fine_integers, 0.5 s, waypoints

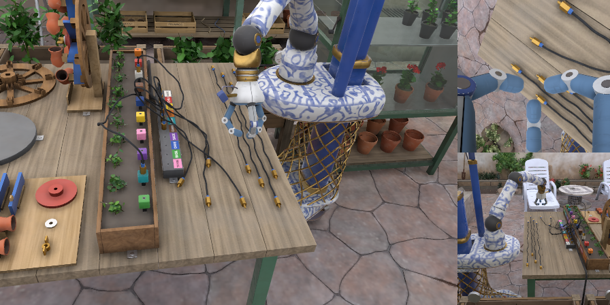R 413 526 174, 0 45 -89, 1 -89 -45, 27, tips 0 -21 133, 18 11 132, -19 11 133. Base. Camera 699 1331 805, -22 -74 -63, -97 21 9
41265,52574,17419,-26787,-91,-87,2668,0,-2119,13293,1811,1105,13235,-1868,1088,13312,0,0,0

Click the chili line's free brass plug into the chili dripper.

42094,57991,5692,-25432,-523,126,2669,0,-2112,13292,1795,1104,13223,-1860,1084,13319,-3,18,1
